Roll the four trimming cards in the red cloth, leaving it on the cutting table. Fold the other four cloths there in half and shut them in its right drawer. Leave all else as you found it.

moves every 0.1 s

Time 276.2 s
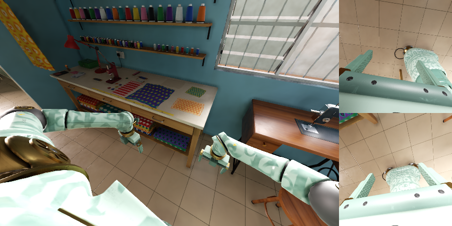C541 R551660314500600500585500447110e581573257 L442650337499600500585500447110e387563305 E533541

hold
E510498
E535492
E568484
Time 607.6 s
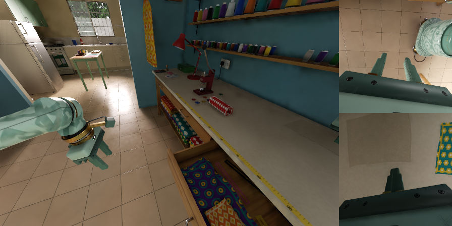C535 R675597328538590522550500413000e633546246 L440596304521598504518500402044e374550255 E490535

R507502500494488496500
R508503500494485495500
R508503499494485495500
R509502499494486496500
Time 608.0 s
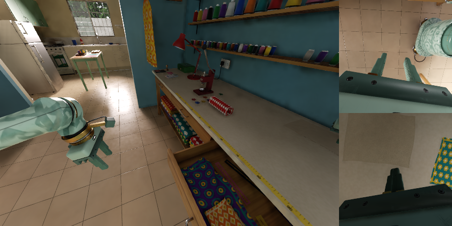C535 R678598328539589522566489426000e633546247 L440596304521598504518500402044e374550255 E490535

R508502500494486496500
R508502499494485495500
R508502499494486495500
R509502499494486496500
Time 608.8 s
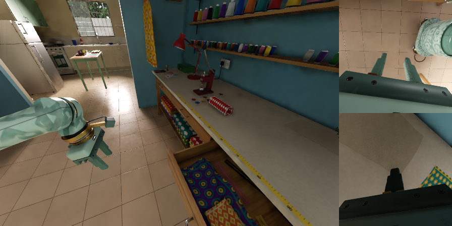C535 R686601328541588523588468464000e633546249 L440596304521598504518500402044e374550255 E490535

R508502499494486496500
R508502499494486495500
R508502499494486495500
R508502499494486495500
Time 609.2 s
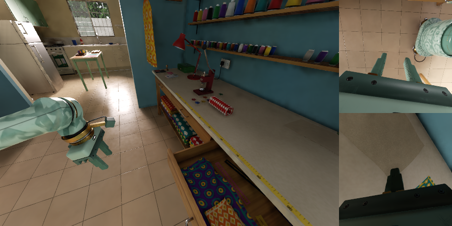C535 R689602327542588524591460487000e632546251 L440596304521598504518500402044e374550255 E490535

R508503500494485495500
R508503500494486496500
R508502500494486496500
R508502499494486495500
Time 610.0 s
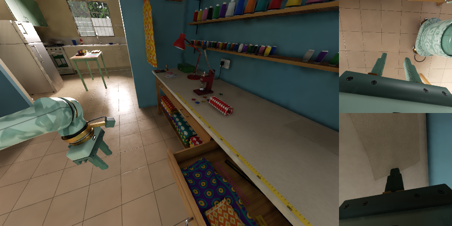C535 R696605327543587526581451532000e631547255 L440596304521598504518500402044e374550255 E490535

R508505500495488496500
R506507501497493497500
R505509501499498499500
R505510501
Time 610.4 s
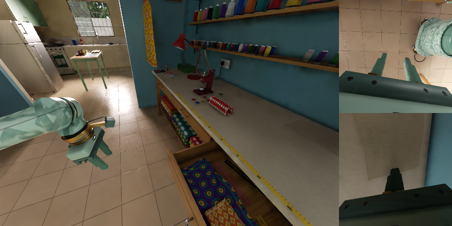C535 R699608328543587526573450546000e630549259 L440596304521598504518500402044e374550255 E490535

R505510501
R503506500
R501501500
hold
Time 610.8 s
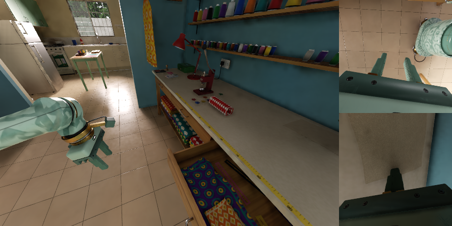C535 R701611328543586526573450546000e628550262 L440596304521598504518500402044e374550255 E490535

hold
hold
R500501500
R500502500
R500503499
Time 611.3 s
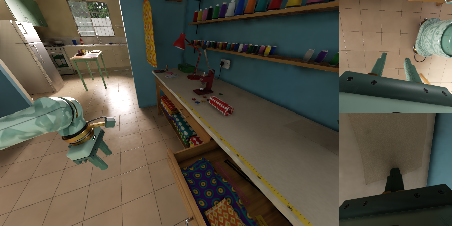C535 R701612329543586526573450546000e628550262 L440596304521598504518500402044e374550255 E490535

R500503499
R500503499
R500503500
R500502500
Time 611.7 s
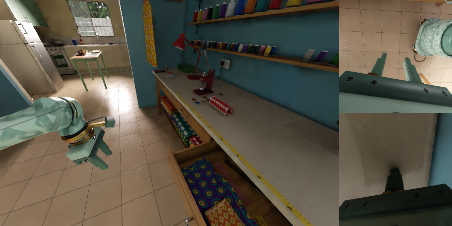C535 R701613328543586526573450546000e628551263 L440596304521598504518500402044e375550255 E490535

R500499500
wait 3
R500500499
hold
hold
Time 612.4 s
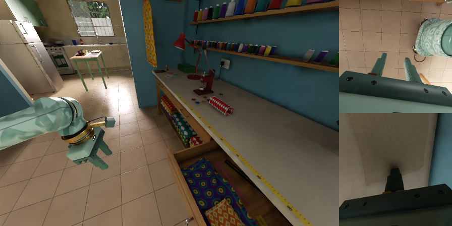C535 R701613328543586526573450546000e628551263 L440596304521598504518500402044e374550255 E490535

R495500496500503501500
R489502492499508502500
R485504490498511503500
R484505491498512504500
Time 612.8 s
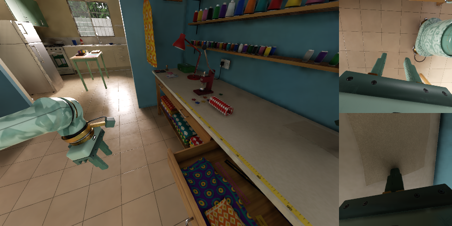C535 R696613326543588520580452537000e630549259 L440596304521598504518500402044e375550255 E490535

R483507492498513504500
R482508492498514505500
R481509493499514505500
R479510494499514506500
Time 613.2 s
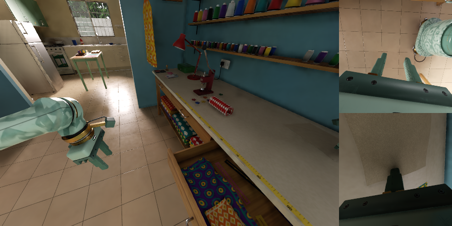C535 R689613322542590510588457520000e631548256 L441596304521598504518500402044e375551255 E490535

R477511495499514506500
R476511496499514506500
R476511498499514507500
R475512499499515507500
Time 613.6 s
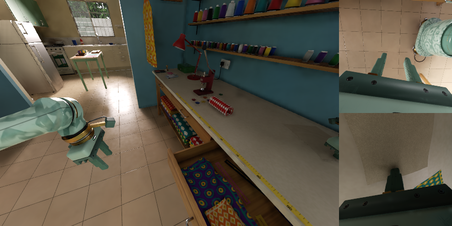C535 R681614321538592502592462503000e632548255 L441596304521598504518500402044e375551255 E490535

R473511500499515507500
R473511501500515507500
R473511502501516507500
R472511503501516507500
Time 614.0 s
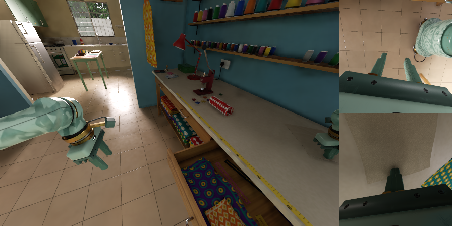C535 R668614321530595494593469478000e631548256 L441596304521598504518500402044e375551255 E490535

R471511504501515507500
R471510505501515507500
R479510504501511505500
R490509502
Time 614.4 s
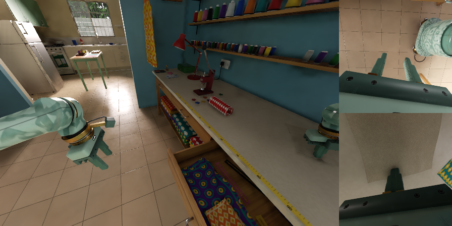C535 R659614322523597491589475462000e631548258 L441596304521598504518500402044e375550255 E490535

hold
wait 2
R499508500
R499506501
R498504501
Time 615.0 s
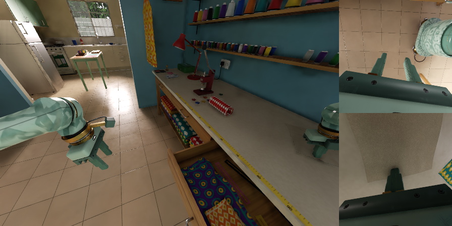C535 R658614322523597491589476462000e630548258 L440596304521598504518500402044e375550255 E490535

hold
R499503500
hold
R500502500
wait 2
R497502500500502501500
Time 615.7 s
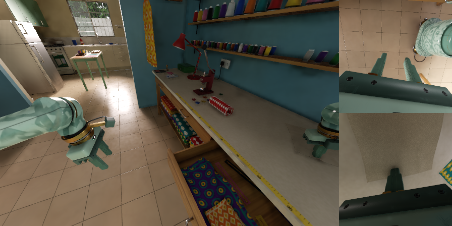C535 R658614322522597491589476462000e630548257 L440596304521598504518500402044e374550255 E490535

R488503501501506502500
R481503502502509503500
R479504503501511503500
R479505504500511502500
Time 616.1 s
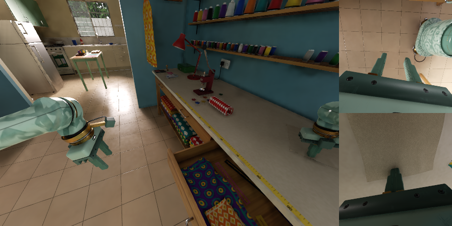C535 R651614323518598490584479451000e630548258 L440596304521598504518500402044e375550255 E490535

R478505505500510501500
R478505505500510501500
R478506506501510502500
R479506506501509501500
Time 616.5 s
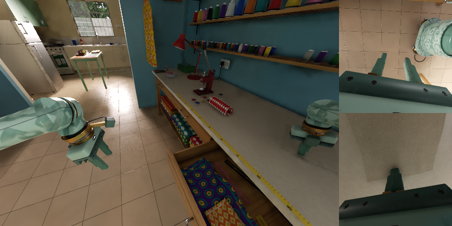C535 R644614324516598488577480440000e629548260 L440596304521598504518500402044e375550255 E490535

R479505506500509501500
R478506506500509501500
R478506506500508501500
R478505505500508501500
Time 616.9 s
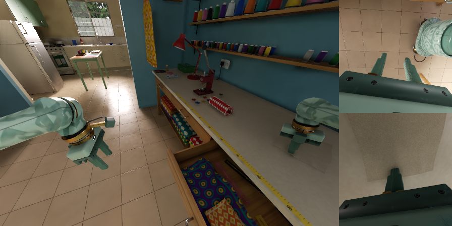C535 R634614327514598487567481429000e628548263 L440596304521598504518500402044e375550255 E490535

R478505505500508502500
R478505505500507501500
R479505505500506501500
R479505505500506501500
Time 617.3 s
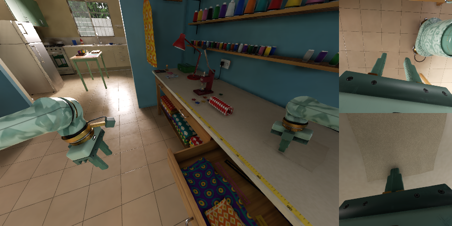C535 R625614329511598486560482422000e627549266 L440596304521598504518500402044e375550255 E490535

R479505505501506501500
R479505505501506501500
R478505504500505501500
R479504504500504501500
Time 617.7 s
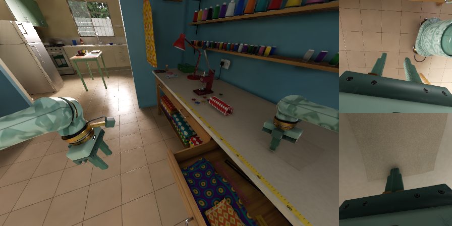C535 R616614331509599486553483417000e625549269 L440596304521598504518500402044e375550255 E490535

R480504504500504501500
R479504503500504501500
R479504503500503500500
R480504503500502500500
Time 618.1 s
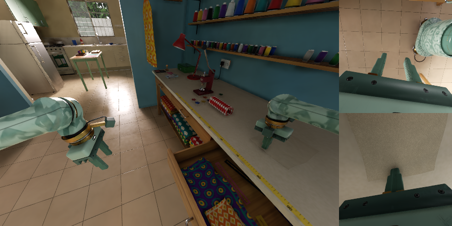C535 R608614333508599486548484414000e623549272 L440596304521598504518500402044e375550255 E490535

R480504502500502501500
R481504501500502501500
R481504501
R480503501500501501500
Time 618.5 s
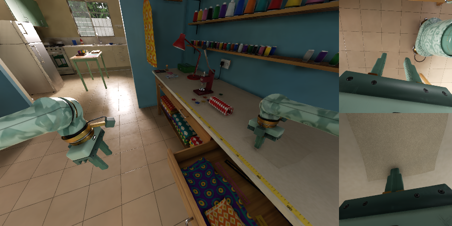C535 R600614334508599486546484413000e621549274 L440596304521598504518500402044e374550255 E490535

R481503500
R482503499
R482503499
R482503499
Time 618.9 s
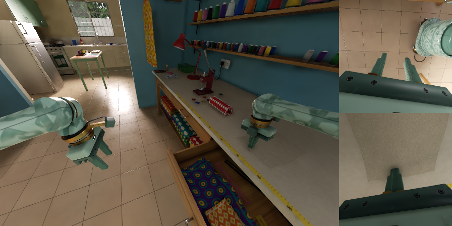C535 R592614334507599486545485412000e620549277 L440596304521598504518500402044e374550255 E490535

R483503498501499500500
R483503498
R483503497500498501500
R484503497
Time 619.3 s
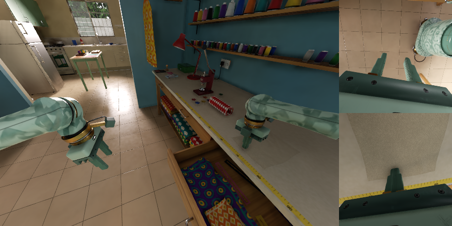C535 R585614333507599488547486413000e618550278 L440596304521598504518500402044e374550255 E490535

R485503496500498501500
R485503496500498500500
R486503495500498500500
R487503496500498500500
